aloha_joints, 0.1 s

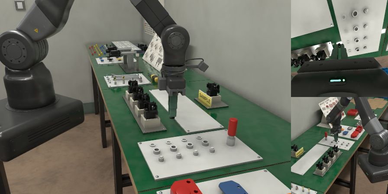R joints 58 45 95 0 40 -7, 252 -426 87, 0 0 -100, -78 -63 0, 8. Torso joints 502. Base. Camera -393 -738 406, 79 50 -35, 54 -84 0
[1.005, 0.777, 1.662, -0.002, 0.699, -0.115, 0.07, 0.502, 0.000, 0.000, 0.000]

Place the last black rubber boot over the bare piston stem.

[0.910, 0.699, 1.761, 0.004, 0.680, -0.025, 0.05, 0.502, 0.000, 0.000, 0.000]
